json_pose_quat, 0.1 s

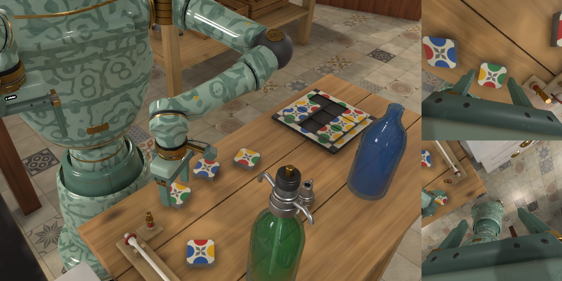R 385 -145 1006, 0 0 -100, 0 -100 0, 110. L 435 111 791, 0 0 -100, 61 -79 0, 72. Base. Camera 1016 -83 1465, -68 33 -65, 45 89 -1
{"right": {"position": [0.385, -0.145, 1.006], "rotation": [0.000, 1.000, 0.000, -0.001], "gripper": 0.110}, "left": {"position": [0.435, 0.111, 0.791], "rotation": [0.000, -0.947, -0.320, 0.000], "gripper": 0.072}, "base": [0.000, 0.000, 0.000]}

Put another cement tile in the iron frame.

{"right": {"position": [0.385, -0.145, 1.007]}, "left": {"position": [0.436, 0.111, 0.782], "rotation": [-0.002, -0.947, -0.321, 0.000]}}
